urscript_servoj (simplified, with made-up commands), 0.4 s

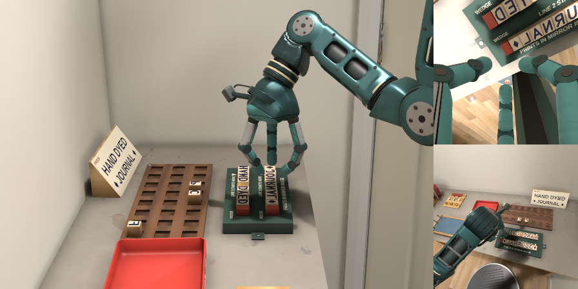R joints 66 -3 120 39 -100 120, 259 -237 128, 0 0 -100, -99 -12 0, 38, tips 0 -28 153, 23 13 153, -23 13 152. Torso joints 781. Camera 713 736 601, -31 -87 -37, -94 35 -3
servoj([1.1560, -0.0510, 2.0876, 0.6770, -1.7431, 2.0891])
rq_move(190)
set_thumb([0.000, -0.028, 0.153])
set_index([0.023, 0.013, 0.153])
set_middle([-0.023, 0.013, 0.152])
set_torso([0.781])

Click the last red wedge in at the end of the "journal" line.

servoj([1.1557, -0.0063, 2.1848, 0.6973, -1.8547, 2.1834])
rq_move(170)
set_thumb([0.000, -0.033, 0.153])
set_index([0.028, 0.016, 0.153])
set_middle([-0.028, 0.016, 0.152])
